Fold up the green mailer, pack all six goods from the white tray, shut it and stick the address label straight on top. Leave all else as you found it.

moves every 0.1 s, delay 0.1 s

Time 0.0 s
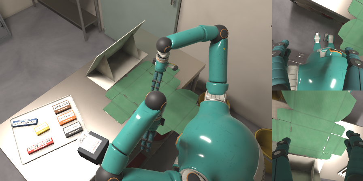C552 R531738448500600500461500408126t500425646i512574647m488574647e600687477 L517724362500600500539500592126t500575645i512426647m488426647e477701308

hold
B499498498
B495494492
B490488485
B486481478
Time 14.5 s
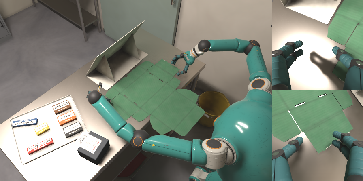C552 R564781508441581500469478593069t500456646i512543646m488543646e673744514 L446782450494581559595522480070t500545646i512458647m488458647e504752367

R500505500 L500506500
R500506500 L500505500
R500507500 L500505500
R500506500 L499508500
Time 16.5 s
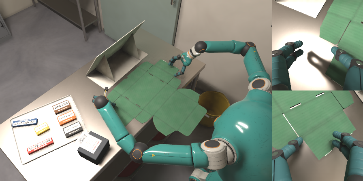C552 R560784508442581499468479592069t500457645i512543646m488543646e668746514 L455784441493581558596522481067t500542645i512458647m488458647e503760351

R495504499 L515505471t500507501
R494504499t500498501 L515505471
R494504499501500499500 L515505471t500507501
R494504499501499499500t500497501 L516505471
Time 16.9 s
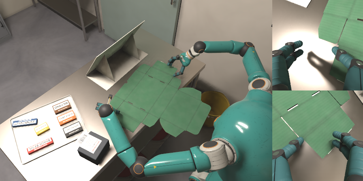C552 R558784507442581498468479592068t500458645i512543646m488543646e666747515 L462784428493581558596522481069t500543646i512458647m488458647e504763335

R493504498 L516505472
R492504498 L517505473t500506500
R493504499501500500500t500496500 L515505476
R495504499 L509505486
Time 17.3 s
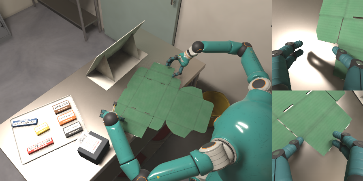C552 R556784507442582498466479592069t500457646i512543646m488543646e663748515 L469784417493581558596522481070t500544646i512458647m488458647e507762322

L503505495
hold
hold
R510496508501499500500 L504484509t500497500i500506500m500506500
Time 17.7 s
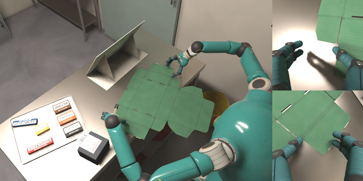C552 R555784507442582498466479592069t500456645i512543646m488543646e663748515 L469784416494581558596522480070t500545646i512458647m488458647e508762320

R519489515t500497500 L510466519500502501500t500489500i500512500m500512500
R516490514t500499500 L527466528503506503500t500489500
R508498506501500500500t500501500 L544483531505510504500t500489500i500505500m500505500
Rt500502500 L551494531506512505500t500495500i500503500m500503500
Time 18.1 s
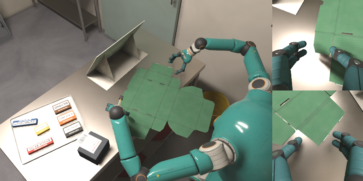C552 R561781511442582498465478591072t500454646i512543646m488543646e669745515 L480773426496579561593526474050t500535646i512468647m488468647e505760327

R500501501 L552497531506513505500t500497499i500503499m500503499
R500502501 L553498532506513504500t500493498i500508499m500508499
L553499533506513504500t500499500i500501500m500501500
R500502500 L553499532506513504500
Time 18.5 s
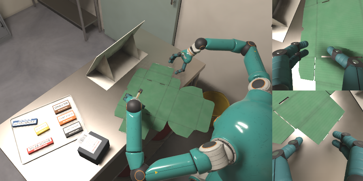C552 R561782511442582498465478591070t500455646i512543646m488543646e669745514 L503772440502573568584535459039t500529645i512473646m488473646e505765335

R500502500 L553499531506513504500
R500502500 L553499531506512504500
R500502500 L553500531506512505500
R500503500 L547505528506512504500
